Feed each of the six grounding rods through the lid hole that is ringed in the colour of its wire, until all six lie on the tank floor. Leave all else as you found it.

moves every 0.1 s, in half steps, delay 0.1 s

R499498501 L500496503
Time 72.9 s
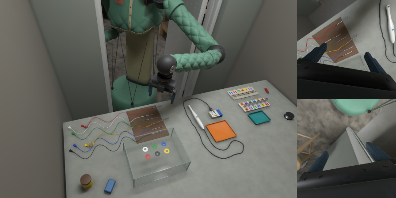C547 R413753583504599484597492478110e438730711 L526679419500600500592500460110e612660503

L497492500499504499500
L494488497500512497500e495486488
L490484492500520494500e493470480
L488480489500528492500e489464475
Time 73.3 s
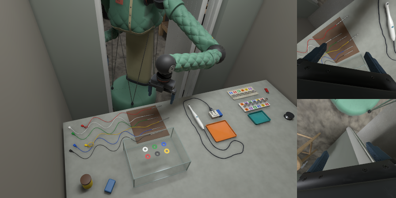C547 R413753583504599484597492478110e438730711 L525678419501600500589499455110e612658502

L485476486499534490500e486460472
L484474485499536490500e485456471
L485474484502536490500e483458472
R500498503 L485476484502534490500e482460474
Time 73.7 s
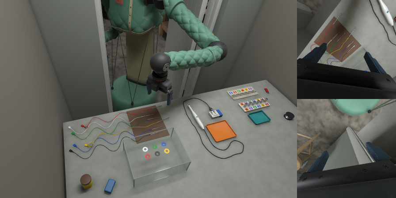C547 R413753583504599484597492478110e438730711 L522673414510600499573493432110e609647495

L484478485499534490500e483460475
L482478484499534490500e480462475
L482478484500534492500e479464476
L481478482500536492460e477470478
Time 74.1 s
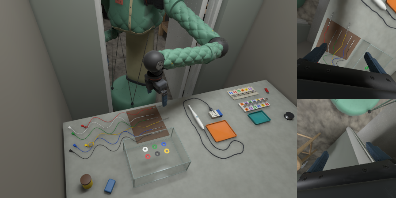C547 R413753583504599484597492478110e438730711 L519670411516599497555489417110e606641491

L481480482499536490460e478472479
L481482482499536490460e478468479
L481480482499534490460e477472480
L480480481499534490460
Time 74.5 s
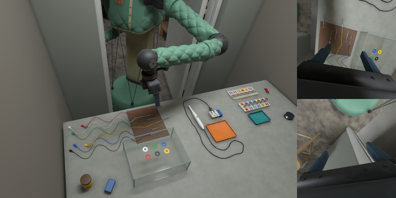C547 R413753583504599484597492478110e438730711 L515666406521597492530486406076e602633486

L480484481502536490460
L480484481502536490464
L480486481499534490500
L480484481499534490500
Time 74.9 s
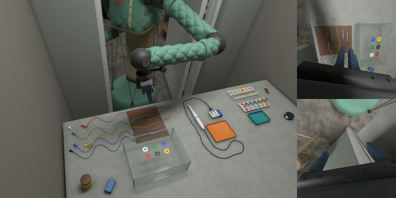C547 R413753583504599484597492478110e438730711 L511664401526596487502486401012e597630483

L478486482499534490500
L477486480499536490500
L478486479500536492500
L478486479499536490500
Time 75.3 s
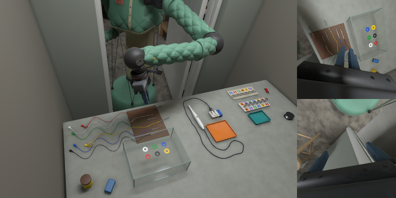C547 R413753583504599484597492478110e438730711 L507661396528594480476487404012e593628480

L477488480499536490500
L477488480499534490500
L477486480501534489500e478482488
L478486479501534489500e478482488
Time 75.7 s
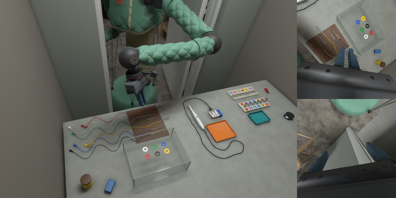C547 R413753583504599484597492478110e438730711 L502659391529591472448491415012e588625477

L478486479500536492500
L477488480500536492500
L475488482500536492500
L477488483499534490500
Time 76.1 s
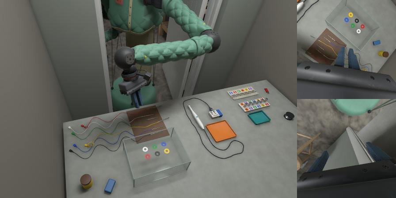C547 R413753583504599484597492478110e438730711 L497657386527590465426496432012e585623475

L482488484499528493500
L486490488500520494500
L490492495500514497500
L496494501499506499500
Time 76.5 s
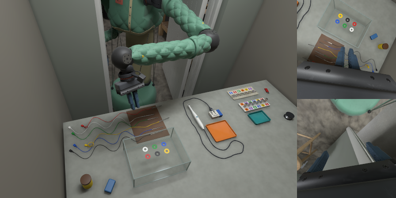C547 R413753583504599484597492478110e438730711 L494656382526589462417500445012e583622475

hold
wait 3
L497496506
L497494506
hold
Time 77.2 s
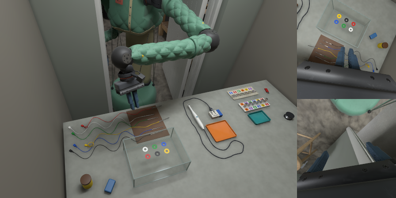C547 R413753583504599484597492478110e438730711 L494656382525588461416500446012e583622475

L498494504
hold
hold
L492510515500498500500
L484526530501496501500
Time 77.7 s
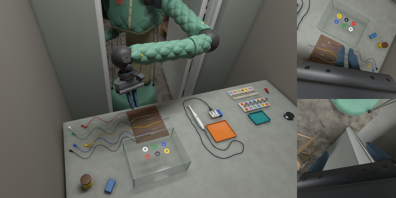C547 R413753583504599484597492478110e438730711 L494656383525588461416500446012e583621474

L474544545501494501500
L466554558503490503500
L461564565504490502500
L463566566504490502500e485532498
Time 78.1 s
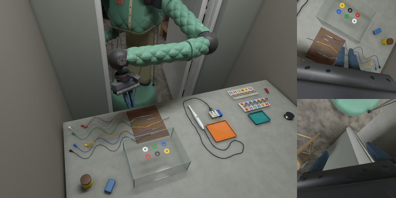C547 R413753583504599484597492478110e438730711 L487667393526589464419499441012e582628475

L462568569503490503500e485530498
L464564565503490503500
L463566566504490502500
L464560562504490502500
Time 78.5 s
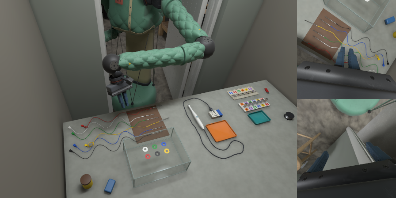C547 R413753583504599484597492478110e438730711 L480680405527590467423499436012e580633475

L470548551503492503500
L480532534501494501500
L490514519
hold
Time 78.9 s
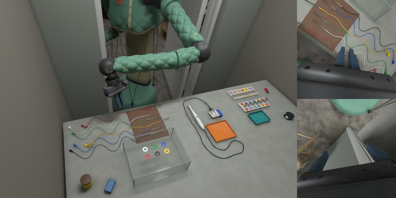C547 R413753583504599484597492478110e438730711 L474692416528591471427500431012e577640474

hold
hold
hold
L505510493500504500500
L512528484500510500500
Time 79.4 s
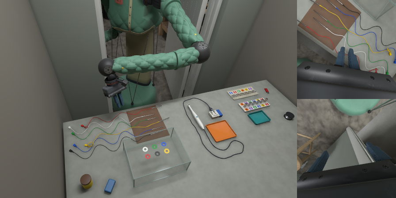C547 R413753583504599484597492478110e438730711 L474692416528592471427500431012e577640474

L523548474500516500500
L530562468499520499500
L532566463497522500500
L526558466499520501500
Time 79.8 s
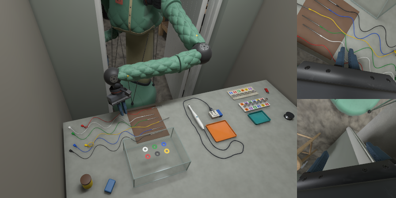C547 R413753583504599484597492478110e438730711 L480706408524591467418500442012e582643477

L518540478500512500500
L511526488499506499500
L504518496
L503516497
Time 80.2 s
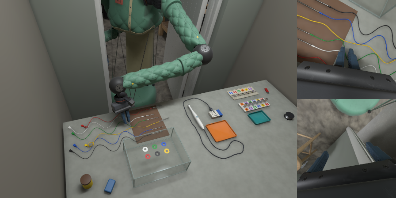C547 R413753583504599484597492478110e438730711 L483713404522591465415500448012e583645478

L501516499e497504500
L500516500
L500508500
L500502503
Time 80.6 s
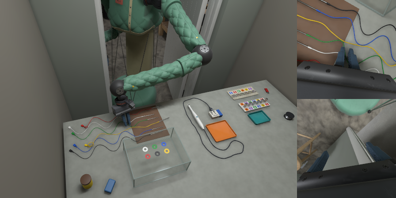C547 R413753583504599484597492478110e438730711 L483717404522591465415500448012e583646478

hold
hold
L497496503500494500500
L494496503500488500500
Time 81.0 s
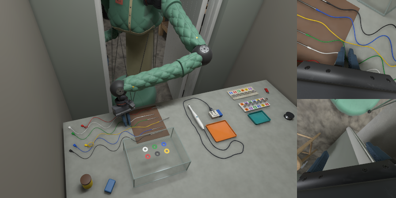C547 R413753583504599484597492478110e438730711 L483717404522591465416500446012e582646478

L488498505500480500500
L487498506500476500500
L488498508500480500500
L491500508500484500500
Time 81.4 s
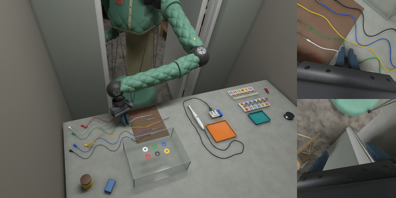C547 R413753583504599484597492478110e438730711 L482717404527591469424500435011e579648477

hold
hold
hold
hold
L496496504
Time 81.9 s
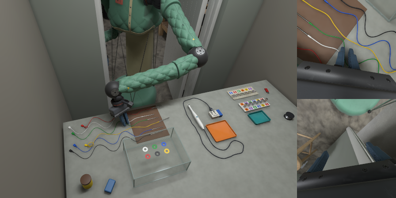C547 R413753583504599484597492478110e438730711 L481717405529591470427500431012e577649477

L496494504500500500497
hold
hold
L501494501500500500497
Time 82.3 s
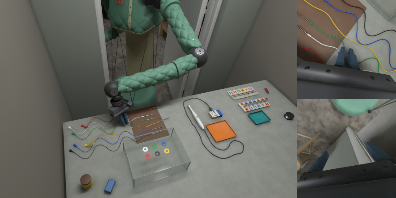C547 R413753583504599484597492478110e438730711 L480717405529591470427500431007e576649477

hold
hold
hold
L499496501500500500508
hold
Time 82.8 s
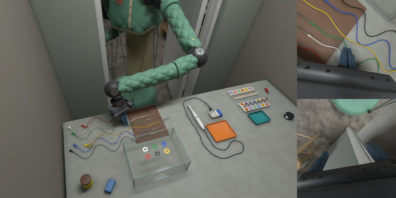C547 R413753583504599484597492478110e438730711 L481717405529591470427500431001e577648477

hold
hold
L500498503
L500500503
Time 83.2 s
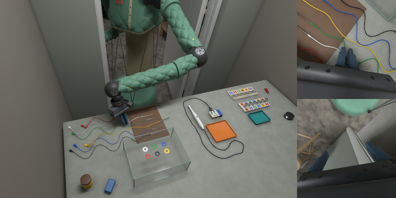C547 R413753583504599484597492478110e438730711 L481717405529591470427500431009e577648477

hold
hold
L498498504499500501497
hold
hold
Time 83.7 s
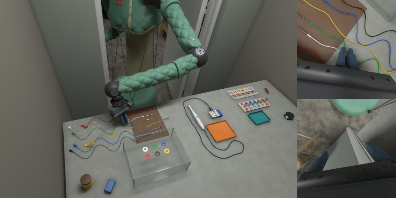C547 R413753583504599484597492478110e438730711 L481717405528591470428500431009e577649477

L499498501
hold
hold
L498492504
L498486504
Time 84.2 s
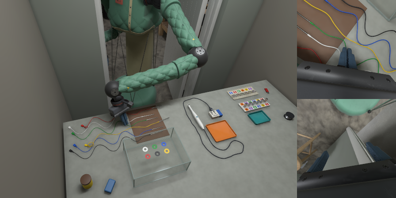C547 R413753583504599484597492478110e438730711 L481717405528591470427500431002e577649477

L503474506500500500500
L507462507
L512450511500502500500
L518442511499506501500
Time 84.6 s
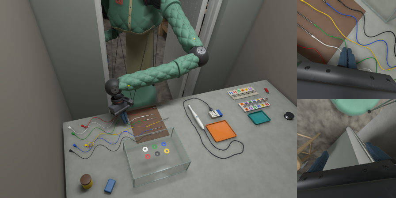C547 R413753583504599484597492478110e438730711 L481713406528591470427500431002e578647477

L525428510498508504500e536468508
L529418511498508504500e545462511
L535408512497508506500e547460514
L540406512497510506500
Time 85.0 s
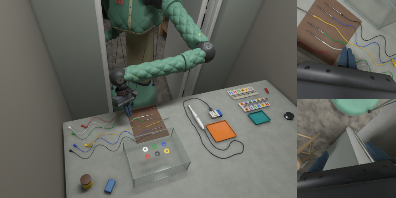C547 R413753583504599484597492478110e438730711 L486699408524591467424497435002e587640479

L543402509498510504500
L539404508498510504500
L535398503498510504500
L531400502498508504500
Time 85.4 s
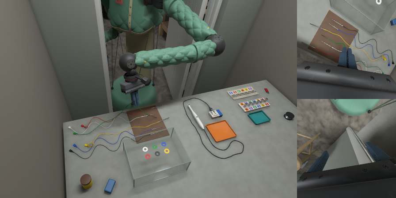C547 R413753583504599484597492478110e438730711 L495678409518591464419493441002e599632484

L526398496498508504500
L522396491497510506500e518462508
L518400484497510506500e512464505
L514406474498510504500e501472499
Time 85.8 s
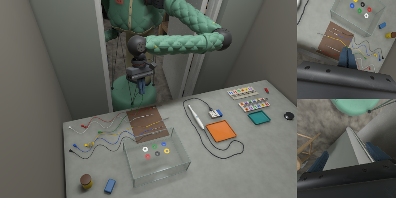C547 R413753583504599484597492478110e438730711 L501657408512591461416489447002e605624487

L513418461498510504500e496480496
L514430450497508506500e492484494
L516442437497508506500e492488494
L519454429497510506500e485486489
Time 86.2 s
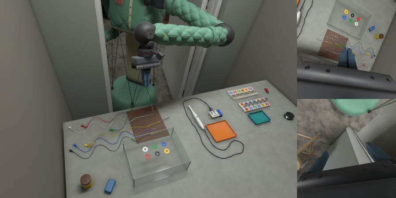C547 R413753583504599484597492478110e438730711 L505640400506591460413485453002e605619487

L523470420496510504500
L525478411496510504500
L526490412497508506500
L524496416497508506500
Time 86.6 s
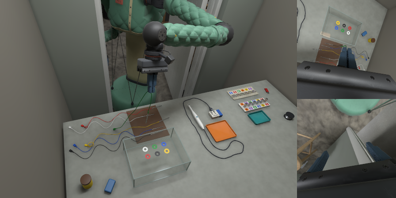C547 R413753583504599484597492478110e438730711 L510633382500591458410481460002e602616484

L519500429496506504500
L516500440496504501500
L512498454497502500500
L510498467
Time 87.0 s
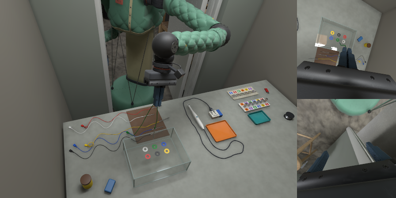C547 R413753583504599484597492478110e438730711 L515633365495590457409478465002e597617481

L508498479
L503496489
hold
L499496501
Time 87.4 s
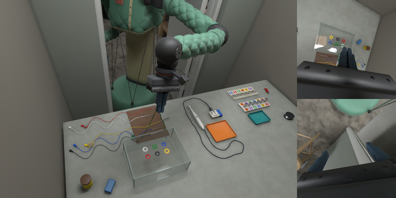C547 R413753583504599484597492478110e438730711 L517634360495590456409478465002e594617480

hold
hold
hold
hold
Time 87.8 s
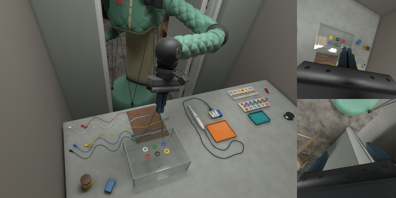C547 R413753583504599484597492478110e438730711 L517634359495590456409478465002e594617480

hold
hold
hold
hold
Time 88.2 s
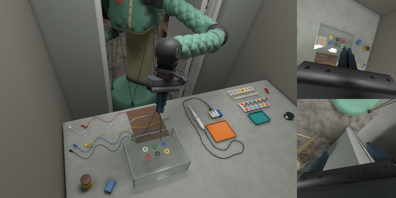C547 R413753583504599484597492478110e438730711 L517634359495590456409478465002e594617480

hold
hold
hold
hold
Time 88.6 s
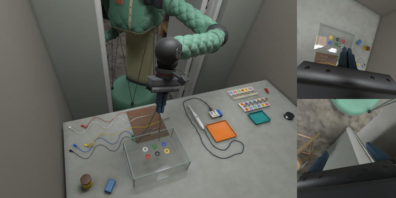C547 R413753583504599484597492478110e438730711 L517634359495590456409478465002e594617480

hold
hold
hold
hold
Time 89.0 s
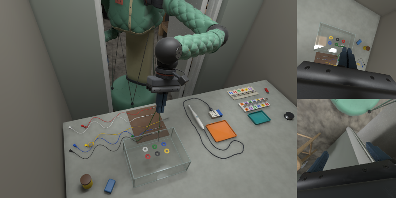C547 R413753583504599484597492478110e438730711 L517634359495590456409478465002e594617480

hold
hold
hold
hold
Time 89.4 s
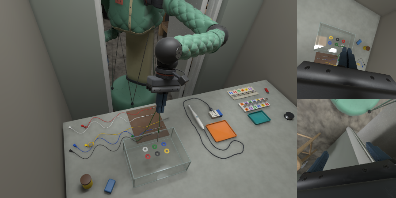C547 R413753583504599484597492478110e438730711 L517634359495590456409478465002e594617480

L493498504500500500497
L487502504
L489504502
L494502503
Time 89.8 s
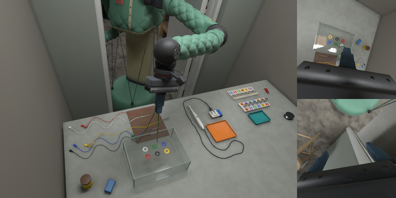C547 R413753583504599484597492478110e438730711 L515635359495590456409478465000e594617479

L497502503
L500502503
L501502504
L503502503
